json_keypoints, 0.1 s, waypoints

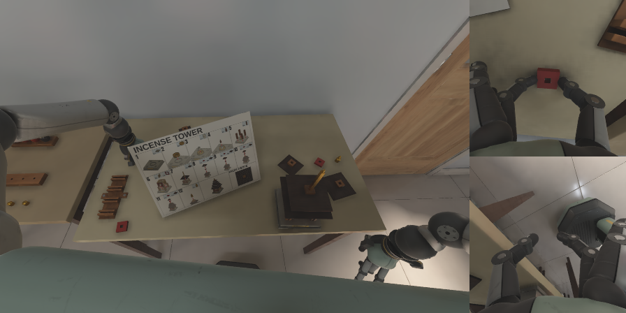R 263 -420 4, 0 1 -100, -96 28 0, 30, tips 0 -25 145, 23 101 131, 0 23 146, -23 100 131. L 569 462 18, 8 2 -100, -26 96 0, 33, tips 0 26 145, 23 -95 135, 0 -24 147, -23 -93 136. Base. Camera 127 6 740, 57 5 -82, 9 -100 0
{"right": {"points": [263.2, -421.1, 124.5, 286.7, -427.1, 4.4, 239.1, -413.3, 4.6], "thumb": [0.0, -24.6, 144.7], "index": [23.0, 100.7, 131.0], "middle": [0.0, 22.7, 146.2], "ring": [-23.0, 100.3, 131.3]}, "left": {"points": [560.4, 459.5, 137.9, 562.5, 487.0, 18.2, 576.3, 436.1, 18.4], "thumb": [0.0, 26.0, 144.5], "index": [23.0, -95.3, 135.2], "middle": [0.0, -24.5, 146.6], "ring": [-23.0, -93.3, 136.3]}, "base": [0.0, 0.0, 0.000]}

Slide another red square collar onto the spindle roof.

{"right": {"points": [263.1, -421.5, 124.3, 286.6, -427.5, 4.3, 239.3, -413.8, 4.4], "thumb": [0.0, -24.3, 144.7], "index": [23.0, 102.9, 128.8], "middle": [0.0, 23.2, 146.4], "ring": [-23.0, 103.5, 128.1]}, "left": {"points": [536.3, 455.4, 135.4, 563.5, 480.4, 19.6, 573.0, 443.8, 20.1], "thumb": [0.0, 22.9, 143.9], "index": [23.0, -93.5, 136.1], "middle": [0.0, -20.2, 145.5], "ring": [-23.0, -93.5, 136.1]}, "base": [0.3, -0.3, 0.000]}
